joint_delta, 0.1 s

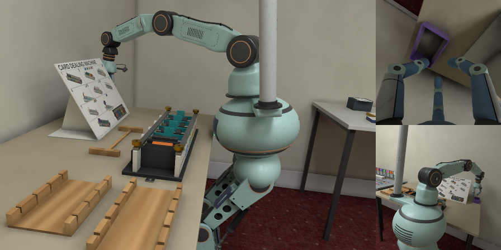R joints 24 63 40 7 63 -117, 648 -286 105, 13 0 -99, 0 100 0, 41, tips 0 -28 147, 25 14 147, -25 14 146. Torso joints 267. Base. Camera 61 1135 368, 9 -96 -28, -99 -12 7

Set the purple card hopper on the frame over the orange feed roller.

R498523497502476498501t500500500i500500500m500500500 B500500500
